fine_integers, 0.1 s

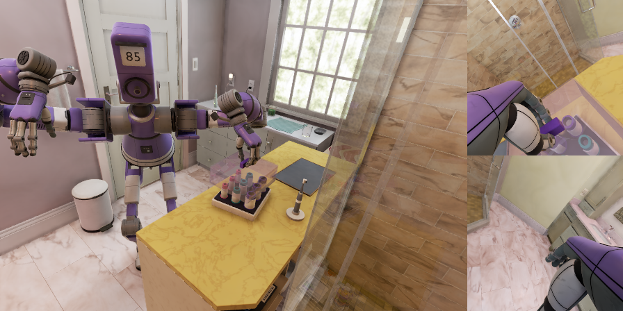R 420 -251 289, 0 0 -100, 99 -14 0, 96, tips 15 -12 123, 21 106 124, 4 106 125, -13 107 122. L 447 361 196, 0 0 -100, -81 -58 -1, 11, tips 15 -34 124, 24 -60 125, 6 -60 125, -10 -43 56. Base. Camera 1161 77 621, -84 28 -47, 27 96 8
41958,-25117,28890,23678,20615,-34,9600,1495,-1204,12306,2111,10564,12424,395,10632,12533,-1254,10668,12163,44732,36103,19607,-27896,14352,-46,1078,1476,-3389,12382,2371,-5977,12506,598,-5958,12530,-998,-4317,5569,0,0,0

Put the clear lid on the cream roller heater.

41928,-25112,28875,23674,20612,-31,9600,1492,-1200,12307,2112,10562,12425,393,10631,12533,-1256,10666,12164,42850,37353,19559,-28900,12315,9,0,1547,-4982,11804,2256,-5257,12269,555,-5086,12141,-997,-4325,5572,-8,14,0
